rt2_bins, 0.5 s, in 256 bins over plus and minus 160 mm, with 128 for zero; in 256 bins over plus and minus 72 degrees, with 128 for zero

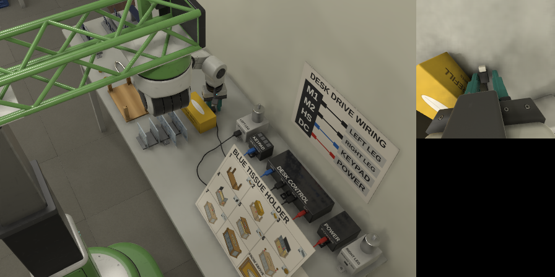R 683 334 19, 0 0 -100, 95 -32 0, 31. Base. Camera 39 -708 1370, 31 53 -79, 86 -51 0

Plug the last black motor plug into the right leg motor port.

0 128 128 128 128 128 128 255 128 128 128
